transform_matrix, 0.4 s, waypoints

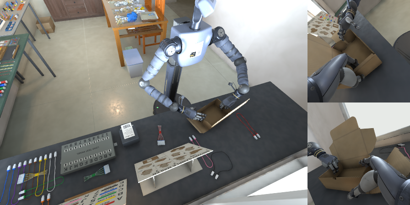R 459 -104 67, 7 91 -42, 96 4 27, 96, tips 15 -11 123, 21 104 125, 4 105 125, -12 105 121, -28 102 103. L 496 120 40, 3 4 -100, -2 100 4, 5, tips 18 -34 124, 23 -54 124, 6 -54 122, -10 -43 53, -22 -42 50. Base. Camera 848 -732 1012, -54 28 -80, 44 90 2
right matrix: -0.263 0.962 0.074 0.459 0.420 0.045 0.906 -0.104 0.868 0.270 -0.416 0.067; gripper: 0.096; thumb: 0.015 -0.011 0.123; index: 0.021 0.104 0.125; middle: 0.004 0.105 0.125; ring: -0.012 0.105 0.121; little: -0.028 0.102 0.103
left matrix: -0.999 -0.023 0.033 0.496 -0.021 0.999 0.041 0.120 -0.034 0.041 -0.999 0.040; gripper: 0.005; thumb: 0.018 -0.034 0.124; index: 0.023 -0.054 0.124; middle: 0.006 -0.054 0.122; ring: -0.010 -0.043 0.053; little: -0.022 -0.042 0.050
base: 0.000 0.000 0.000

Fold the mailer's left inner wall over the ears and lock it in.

right matrix: -0.254 0.965 0.072 0.462 0.420 0.043 0.907 -0.103 0.871 0.260 -0.416 0.065; thumb: 0.015 -0.010 0.124; middle: 0.004 0.104 0.126; ring: -0.013 0.101 0.123; little: -0.028 0.104 0.103
left matrix: -0.999 -0.023 0.024 0.499 -0.022 0.999 0.041 0.121 -0.025 0.040 -0.999 0.038; gripper: 0.000; thumb: 0.017 -0.053 0.117; index: 0.022 -0.051 0.123; middle: 0.006 -0.052 0.122; ring: -0.010 -0.043 0.056
